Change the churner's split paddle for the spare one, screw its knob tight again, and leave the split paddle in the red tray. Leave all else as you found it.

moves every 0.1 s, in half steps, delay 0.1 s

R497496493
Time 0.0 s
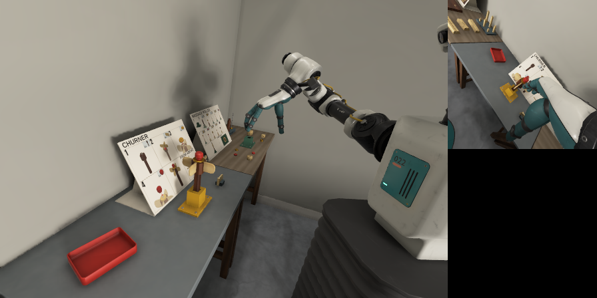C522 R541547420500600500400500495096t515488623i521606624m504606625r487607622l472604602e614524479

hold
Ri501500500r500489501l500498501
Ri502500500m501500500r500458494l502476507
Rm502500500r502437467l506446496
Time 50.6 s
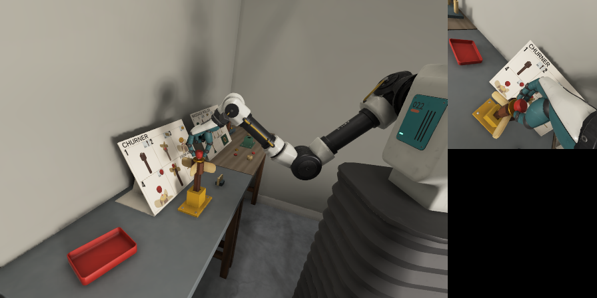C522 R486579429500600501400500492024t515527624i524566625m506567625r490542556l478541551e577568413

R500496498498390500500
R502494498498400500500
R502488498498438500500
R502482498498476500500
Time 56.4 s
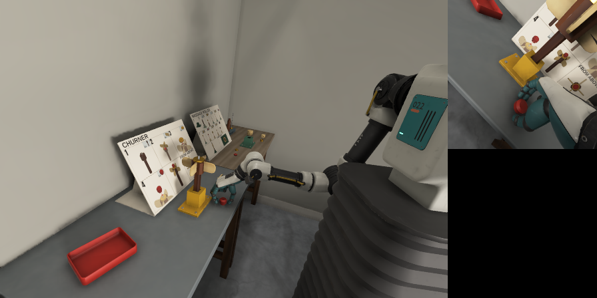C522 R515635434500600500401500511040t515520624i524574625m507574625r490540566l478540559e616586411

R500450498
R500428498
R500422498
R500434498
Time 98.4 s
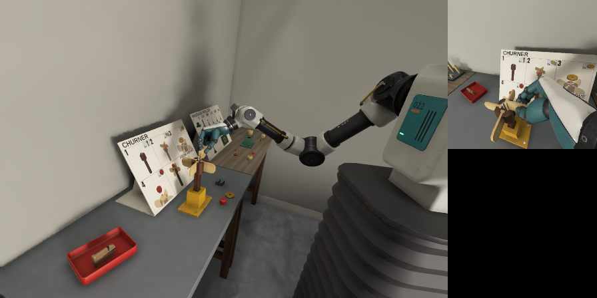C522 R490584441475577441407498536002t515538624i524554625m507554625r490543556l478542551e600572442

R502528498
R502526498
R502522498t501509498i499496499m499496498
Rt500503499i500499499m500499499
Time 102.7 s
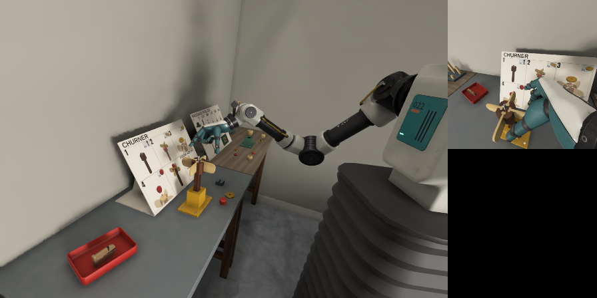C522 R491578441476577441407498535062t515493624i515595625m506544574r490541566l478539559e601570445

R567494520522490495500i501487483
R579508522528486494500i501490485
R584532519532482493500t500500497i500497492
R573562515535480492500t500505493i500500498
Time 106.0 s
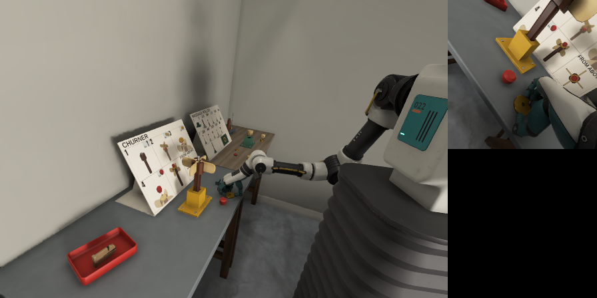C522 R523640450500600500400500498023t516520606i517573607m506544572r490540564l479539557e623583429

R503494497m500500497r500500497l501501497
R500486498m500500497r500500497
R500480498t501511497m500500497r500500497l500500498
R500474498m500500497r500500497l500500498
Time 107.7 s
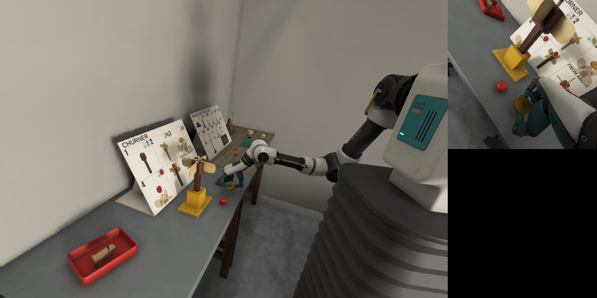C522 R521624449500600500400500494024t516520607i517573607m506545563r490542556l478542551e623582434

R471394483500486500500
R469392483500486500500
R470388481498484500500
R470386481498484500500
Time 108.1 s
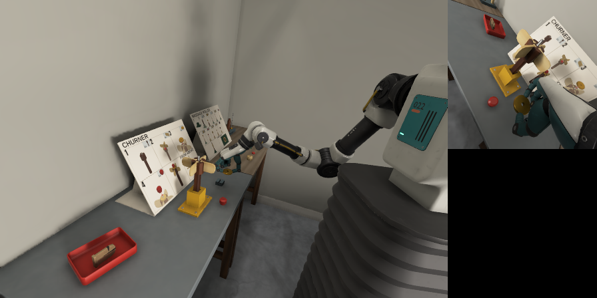C522 R515602446499600500401499484024t516520607i517573607m506545563r490542556l478542551e613578438

R469388483500486500500
R467390482500486500500
R460392476500484500500
R455402473500482500500
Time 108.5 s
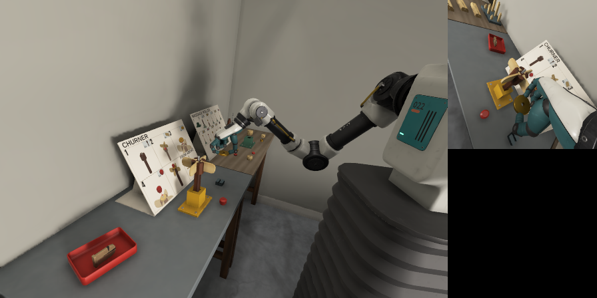C522 R508580442499600500404499473024t516520607i517573607m506545563r490542556l478542551e597573439

R446430467498482500500
R439462463498484500500
R433500460500486500500
R431528460502488502500
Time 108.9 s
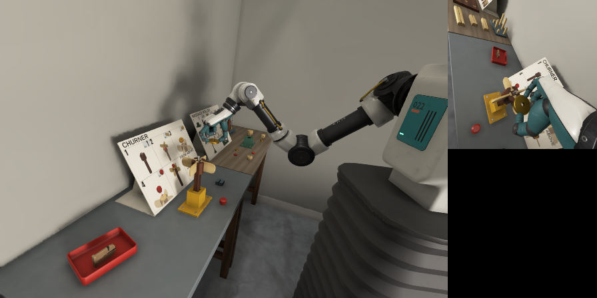C522 R495571435500600499408500462024t516520607i517573607m506545563r490542556l478542551e580566429

R442540466500490502500
R460540476500492502500
R480532487
R495524495
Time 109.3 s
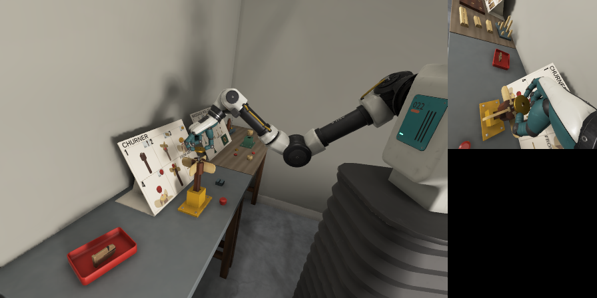C522 R485580430500600498410499456024t516520607i517573607m506545563r490542556l478542551e575565422

R502512498
hold
hold
R501496496
hold
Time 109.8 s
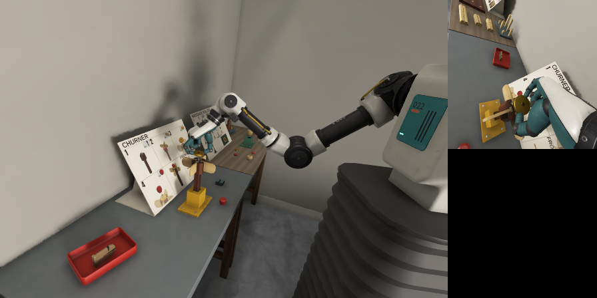C522 R485582430499600499410499457024t516520607i517573607m506545563r490542556l478542551e576565422

R503498497
R507500497
R506504499
R504506499
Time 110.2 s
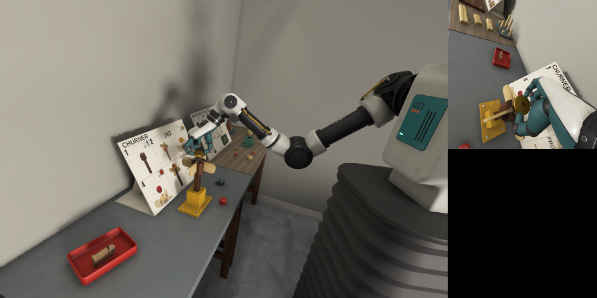C522 R486583430499600499410499457024t516520607i517573607m506545563r490542556l478542551e576566422

R502506498
R501506496
hold
hold
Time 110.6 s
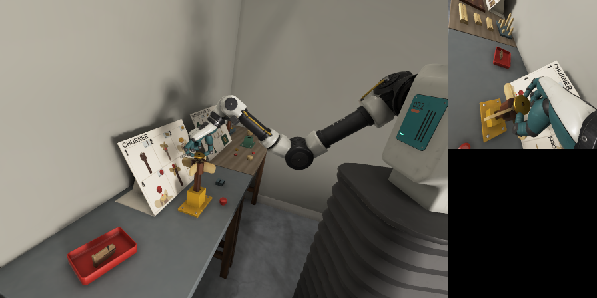C522 R486585430499600498410499457024t516520607i517573607m506545563r490542556l478542551e577566422

R502496498
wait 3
R503504497
R503512497
R501514496
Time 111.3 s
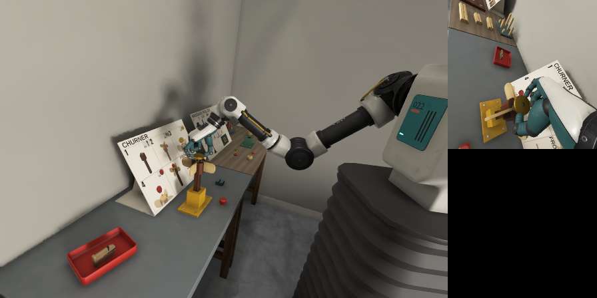C522 R486586430499600499410499457024t516520607i517573607m506545563r490542556l478542551e577567422

R500510498t501509497i501492498r500501500
Rt500503499i500497499
R502500498t500499500i500501500r500499500
Rt499497500i500503500r500499500
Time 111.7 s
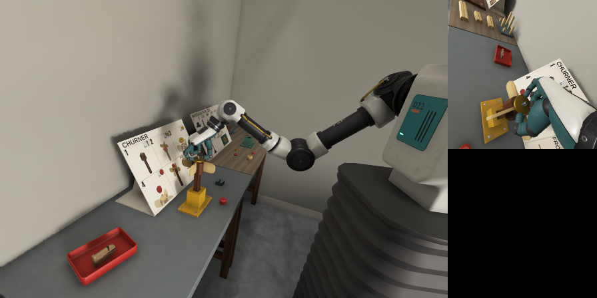C522 R486588430499600499410499457024t516520607i517573607m506545563r490543556l478542551e578567421

Rt499496501i500503500
hold
Rt499498501
Rt500498500
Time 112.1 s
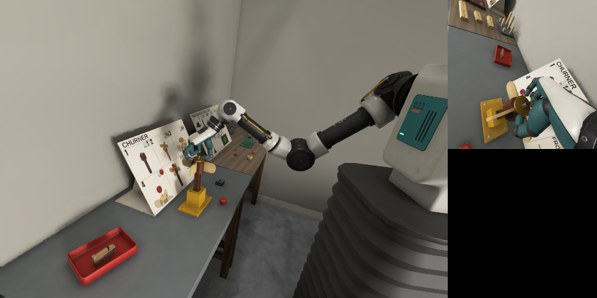C522 R486588430499600499410499457029t515517607i517577607m506545563r490542556l478542551e578567421

hold
hold
Rt501498500
R502498498
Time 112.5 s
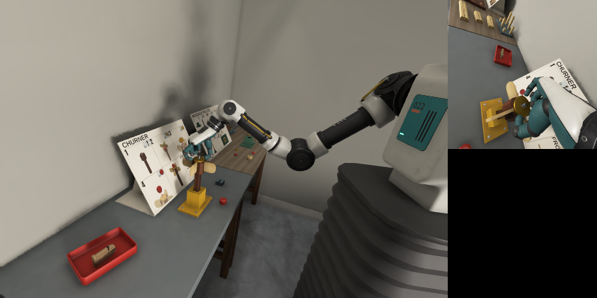C522 R486588430499600499410499457030t515516607i516577607m506545563r490542556l478542551e578567421

R502490498
R502480498
R503464497m500499502r500500502l500499501
R503452497t500501500i500501500m500499506r500500504l500498504
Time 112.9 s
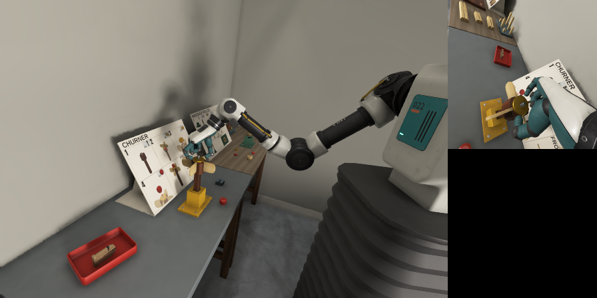C522 R486585430499600499410499457031t516515607i516577607m506544563r490542557l478541551e577566422

R501452496r500499503l500499503
R500460498m500500506r500499506l501499505
R500474498m500500506
Rr500500504l501499504
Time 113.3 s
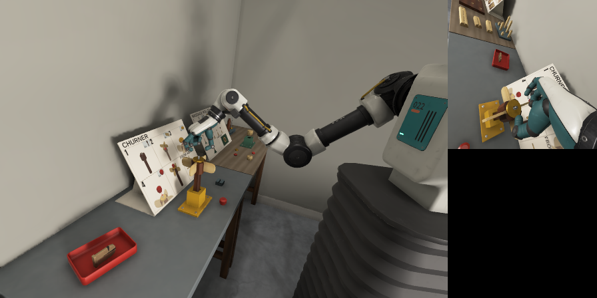C522 R486577430499600499410499457030t516515607i516578607m506544571r490540563l479539557e574564422

R503496497r500500502l500500502
Rm500500501r500500502
Rl500500501
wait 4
Ri499501501
Rt501497506i500505509m500500509
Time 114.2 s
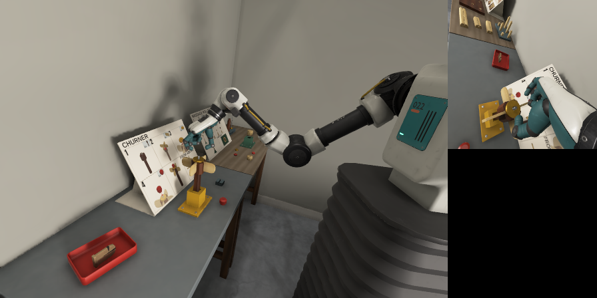C522 R486577430499600499410499457030t516516607i516578607m506543574r490540566l479539560e574564422

Rt503489514i502515516m499508529
Rt501480515i504522514m499535545
Rt499478508i505520506m500557538
Rt499485502i506510501
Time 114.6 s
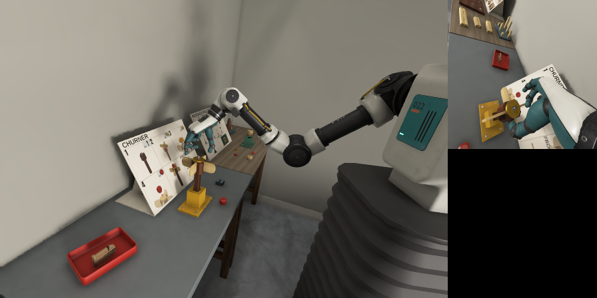C522 R486577430499600499410499457079t517496624i520603624m505577622r490540566l479539560e574564422

Rt499493500i504503500m501529503
Rt498497500m501512500
hold
R503496497t499504501i500498501m500497500
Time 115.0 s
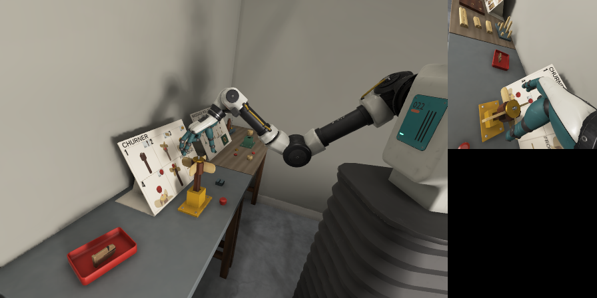C522 R486577430499600499410499457096t515488623i524606624m506606625r490540566l479539560e574564422

R511494498502502500500t500516501i500488501m500488500
R520488501502506500500m500488500
R544486504500510500500t500512500i500489500m500488500
R570488508500512500500t500511500i500489500m500488500
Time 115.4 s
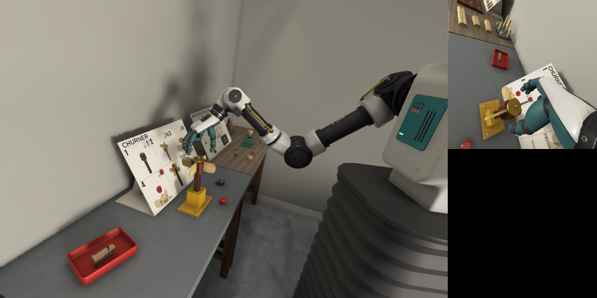C522 R490576430499600499408499460073t515504624i523593626m506593625r490540566l479539560e578567423

R594492511500516498500t500507500i500489500m500488500
R606496514500520498500t500506500i500489500m500490500
R606508514500522498500t500504500i500496500m500495500
R600524513500522498500i500497500m500497500
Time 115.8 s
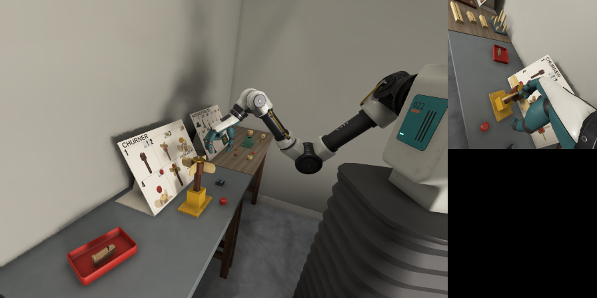C522 R511576434499600500404499473052t515513624i523580626m506579626r490540566l479539560e596575431

R578546510500524498500t500501500
R550568505500526500500t500506499i500495499m500495499r500500498l500500499
R521590499500524498500t500501500i500499500m500499500r500499500l501500500
R495602495500522498500m500501500r500500501
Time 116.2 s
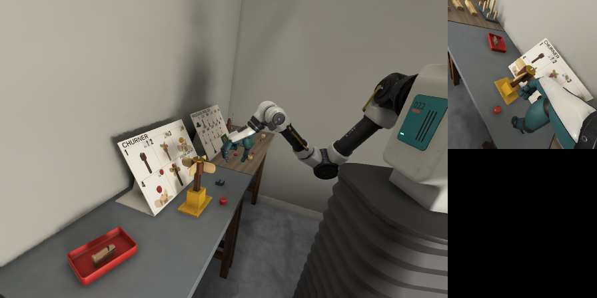C522 R522592435500600500400500493045t515516624i523577625m506576625r490540566l479539559e614582431

R479608493500522498500r500500501
R475608494502520500500
R474606496502518500500
R478602497502516500500
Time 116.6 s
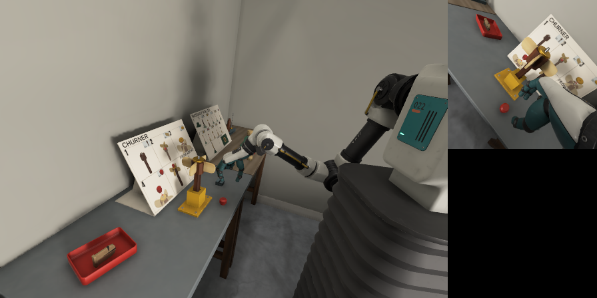C522 R518613435500600500400500505048t515515624i523578626m506578625r490540566l479539560e616586417

R484584496502512500500
R493564496
R497534497
R498512498
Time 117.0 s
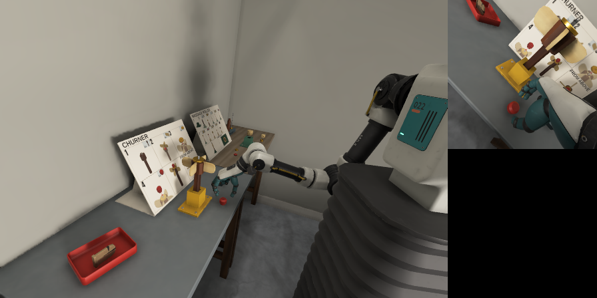C522 R516627434501600500401501511048t515515625i523578626m506578625r490540566l479539560e616586413

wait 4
R500496500
hold
R498496500500502500500
hold
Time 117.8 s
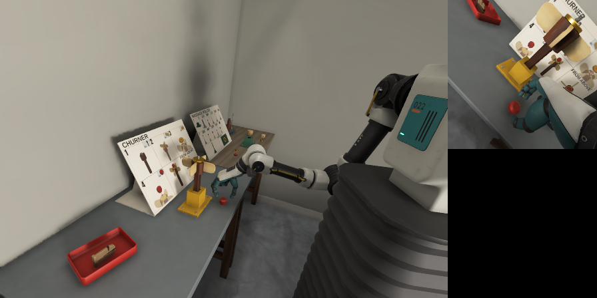C522 R515627434500600501401500511048t515515625i523578626m506578625r490540566l479539560e616586413

R500498498500500500500
hold
R500504498t500502500i500499500m500499500
R500520498t500507499i500496499m500497499r500500499l500500499
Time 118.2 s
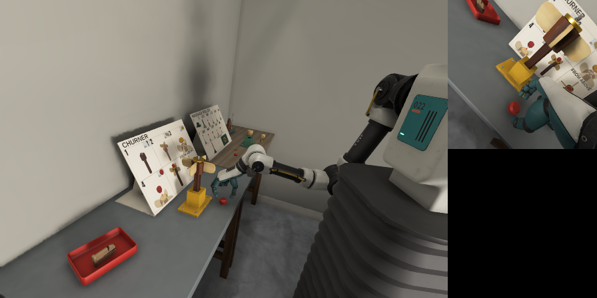C522 R515628434500600500401500511046t515516624i523577626m506578625r490540566l479539560e616586413

R500534498t500502500i500499500m500499500l499500500
R500534498t500508499i500496499m500496499r500500499l500500499
R500524498t499500500i500499500m500500501r500500501l500500501
R501512496t500498500i501500500m500499500r500500501
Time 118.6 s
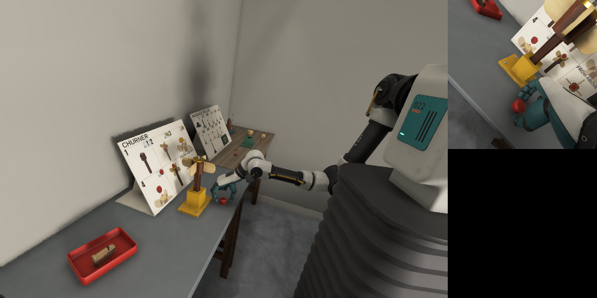C522 R515634434500600500401500511037t515522624i523574625m506575625r490540566l479539559e616586412

Ri500501501
hold
Rt500508500i500492500m500492500
Rt500512500i500488499m500489500
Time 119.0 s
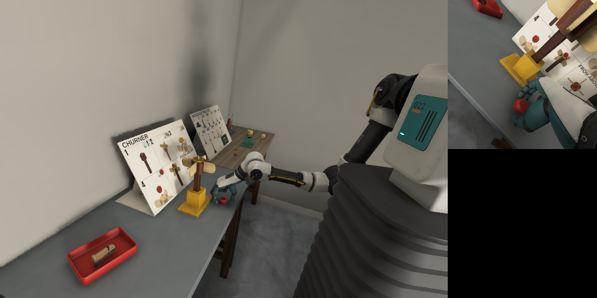C522 R515635434500600501401500511038t515520624i524573626m506573625r490540566l479539560e616586412

Rt500501500i500498499m501500500l500500499
Rt500505499i499498499m500499499r500500499
Rt501513497i499495499m500496498r500500497l501500497
Rt501518495i499490498m499491497
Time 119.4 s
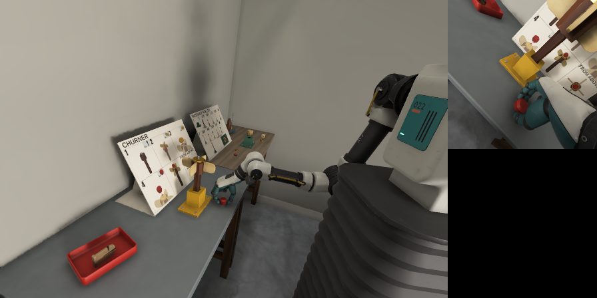C522 R515635434500600500401500511026t515527624i523568625m506569625r490540565l479539559e616586412

R500492500r500500497l501500497
R500480500t501516496i499490498m500492498r500500497l501500497
R500466498r500500497
R500454498r500500497l500500498
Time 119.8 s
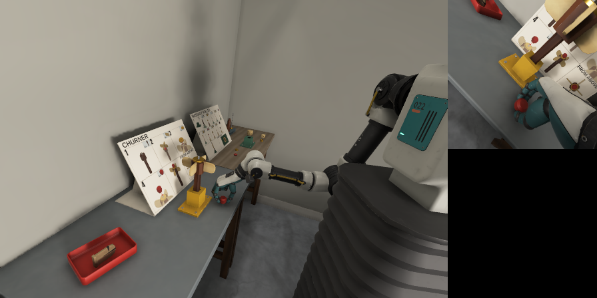C522 R515631434500600500401500511025t515528624i524566625m506568625r491540561l480539555e616586412

R500456498t502516495r500500497l500500498
R500472498
R500490498498498500500r499501498l500501498
hold
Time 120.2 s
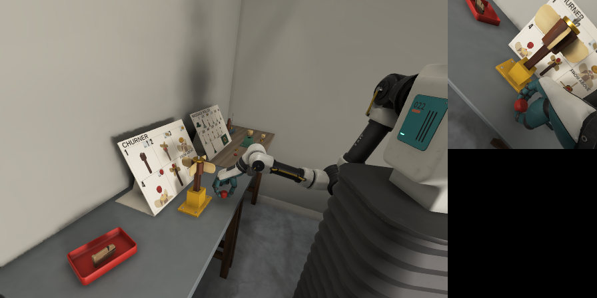C522 R515626434500600500401500511024t515528624i524566625m506568625r490540558l479539553e616586413

R500498500500500500500
R500492498500500500500r500501499l500501499
R503476497500494500500
R504456499500486500500
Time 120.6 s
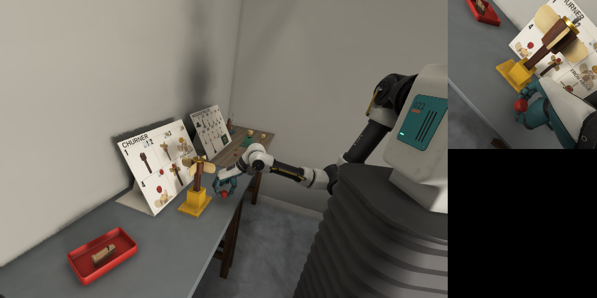C522 R515625434500600500400500509024t515528624i524566625m506568625r490541557l478541551e616586414

R506434499500480502500t503516495r500501499l500501499
R508416500500474502500
R510400500500468500500
R510390500500464500500
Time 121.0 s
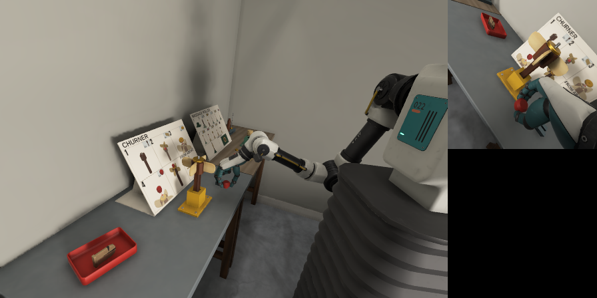C522 R517608435499600500400499491024t516528624i524566625m506568625r490542556l478542550e615584423

R511386498498464502500
R509388498498464502500
R500390498498460500500
R485396494498458500500
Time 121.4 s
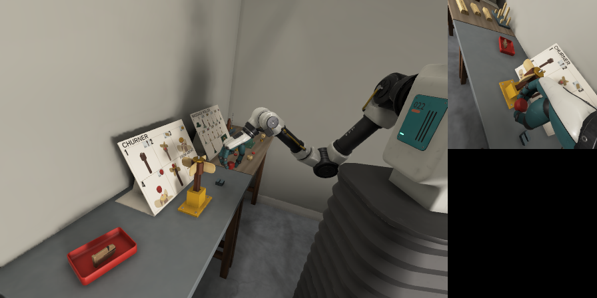C522 R518586435498600499407498464024t516528624i524566625m506568625r490542556l478542550e609577440

R459416491498458500500
R433438489498458502500
R409462483498460502500
R401482483500462502500
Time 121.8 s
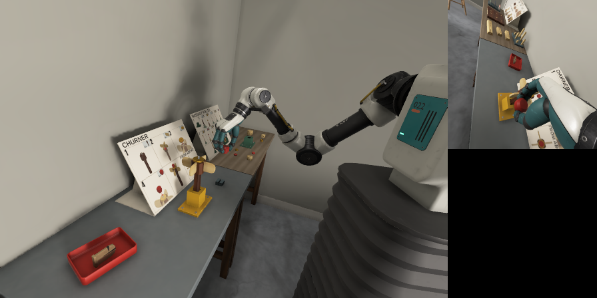C522 R506573433498600497421497438024t516528624i524566625m506568625r490542556l478542550e589568439

R407492483500468502500
R425498485500476502500
R447504490502482502500
R469512493502488502500
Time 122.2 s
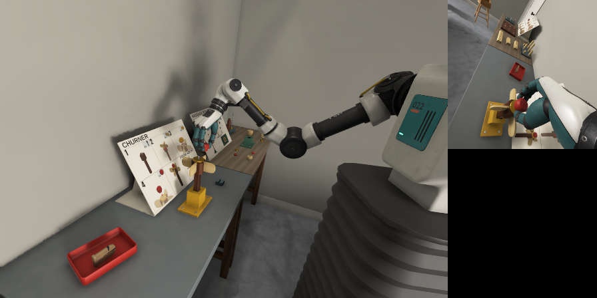C522 R489573430499600496435496424024t516528624i524566625m506568625r490542556l478542550e571558430

R486518497
R497518497
Rt501515496i498490497r500501500
hold
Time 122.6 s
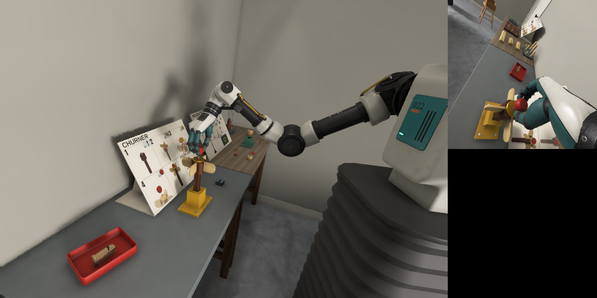C522 R487576430498600496437496422024t516528624i524566625m506568625r490542556l478542550e570557429

hold
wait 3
R504496499
hold
hold
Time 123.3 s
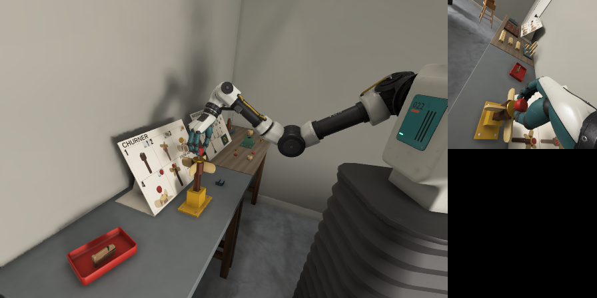C522 R487576430498600496437496423025t515527624i523566625m506567625r490543556l478542550e571558429

hold
R501500496
R499504496
R499506496
R501506496
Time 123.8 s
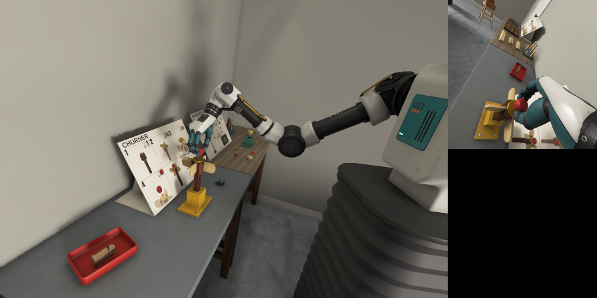C522 R487577430498600496437496423025t515527624i523566625m506567625r490543556l478542550e571558429

R503506497
R503504497
R502502498
hold
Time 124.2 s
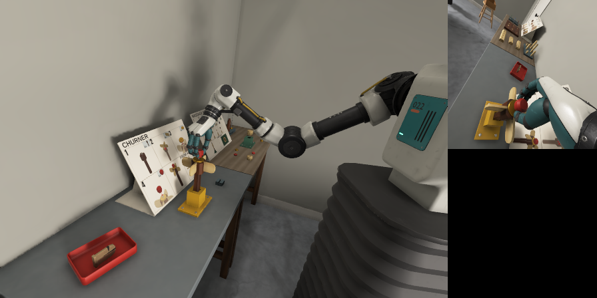C522 R487579429498600496437496423025t515527624i523566625m506567625r490543556l478542550e571558428

hold
hold
R503498497
R503502497500506500500
R501502496500540498500
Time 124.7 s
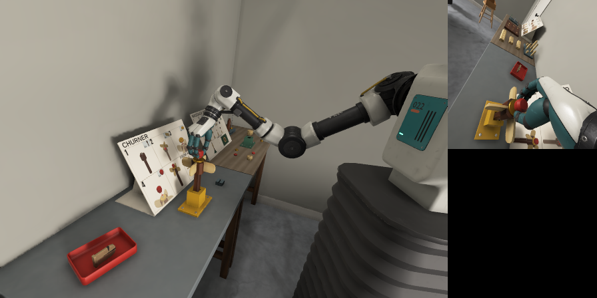C522 R487580430498600497434496425025t515527624i523566625m506567625r490543556l478542550e572559428

R501498496498578498500
R503498497498600498500
R503496497498602498500
R502498498498602498500
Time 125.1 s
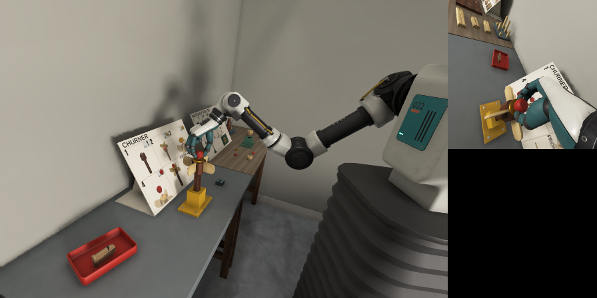C522 R487580429498600496401497485024t514527624i523566625m506567625r490543556l478542550e578568419

R500498498499604496500
R500496498499604496500
R502496498499604496500
R502498498499602496500
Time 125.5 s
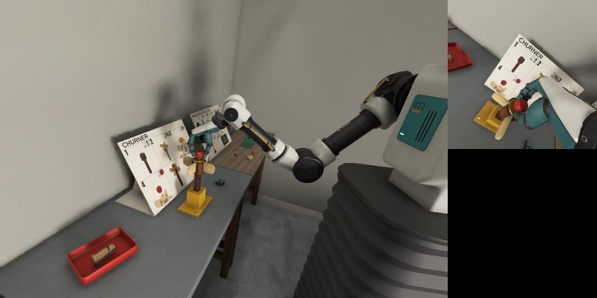C522 R487580429498600496412500548025t514527624i523566625m506567625r490543556l478542550e577569401

R502498498499602496500
R502496498499602496500
R502498498499602494500
R503498497499602496500
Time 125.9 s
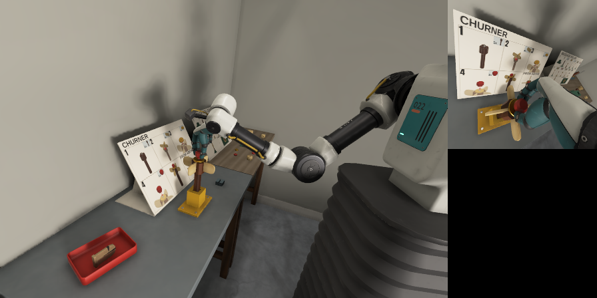C522 R486580429498600496468503595025t515527624i523566625m506567625r490543556l478542550e569561394

R503496497499602496500
R502496498499594496500
R502496498497586495500
R503496497500566498500t502508498i499495499m500497499
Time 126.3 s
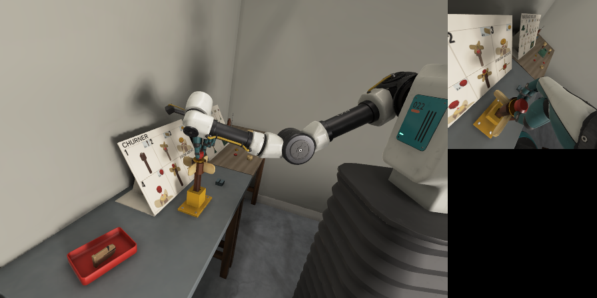C522 R486580429498600497535504594025t514527624i523565625m506567625r490543556l478542550e557545395

R501496496505536497500t501500500i500500501m500499500
R501496496505496497500t500498500i500502500m500502500
R501496496502454498500t500497500i500504500m500504500
R503496497502428500500
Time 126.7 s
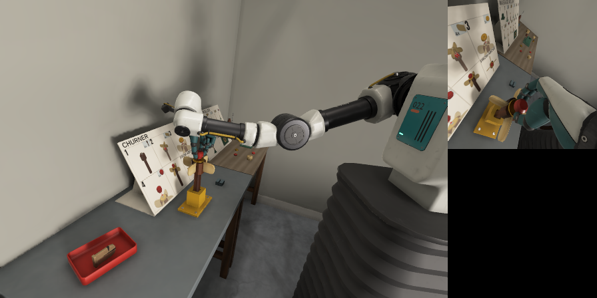C522 R486580429500600500536500593030t515524624i523568625m506569625r490543556l478542550e556543395

R503496497502410500500m500501500
R502498498500400500500t500499500i500502500r500499502l500499501
R502498498500392500500m500501500r500500504l500499503
R502496498502388500500r500499503l501498506
